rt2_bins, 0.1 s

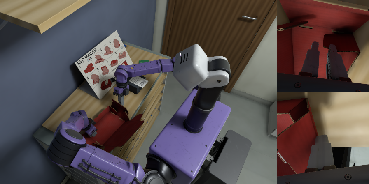R 504 -109 945, -20 36 -91, -2 -93 -36, 0. L 504 138 937, 1 -21 -98, 100 -2 2, 18. Base. Camera 3 406 1927, 37 -52 -77, -80 -60 2

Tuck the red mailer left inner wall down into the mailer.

0 127 125 128 126 127 128 255 128 128 128 128 128 128 204 128 128 128
